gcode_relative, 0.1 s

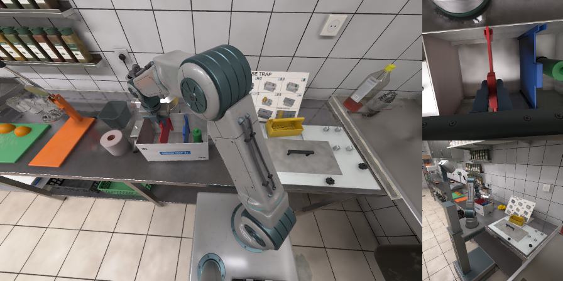R 447 409 201, 15 0 -99, 8 -100 1, 11. Base. Head 3 54. Camera -4 154 706, 58 3 -81, 5 -100 0

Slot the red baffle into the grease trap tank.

G91 G1 X0.1 Y0.0 Z-10.1 A0.0 B0.0 C0.0 S0.0
